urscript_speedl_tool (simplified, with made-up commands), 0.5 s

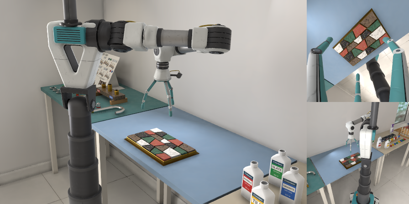R 46 548 1565, 0 100 0, -60 0 -80, 175, tips 0 -97 200, 83 48 200, -84 48 200. Base. Camera 752, 0 31 95, 100 0 0

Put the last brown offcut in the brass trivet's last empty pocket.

halt
